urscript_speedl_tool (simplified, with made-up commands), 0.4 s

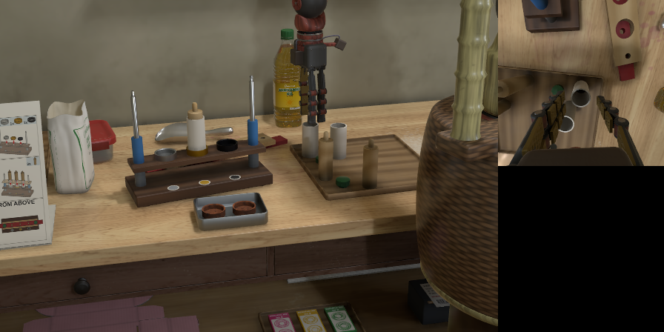R 139 616 1820, 1 100 -1, -35 1 94, 60. Camera 742, -1 39 92, 100 3 0

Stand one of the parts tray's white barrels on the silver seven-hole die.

speedl(in_tool([-0.001, 0.001, 0.072, 0.00, 0.00, 0.00]), a=5)
rq_move(139)
